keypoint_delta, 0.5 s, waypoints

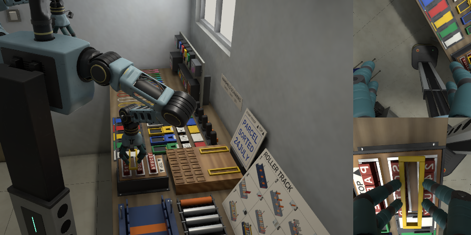R -169 844 1138, 0 100 0, -99 0 -13, 31, tips 18 -24 130, 19 23 130, -19 23 130, -19 -24 130. L -511 448 1472, 0 100 0, 91 0 -42, 112, tips 19 66 131, 19 -66 131, -19 -66 131, -19 66 131. Base. Camera 911, 1 49 87, 100 -2 0

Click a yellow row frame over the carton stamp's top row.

R468507495482501499512500500t500514496i500478492m500477491r500524491 L500500500
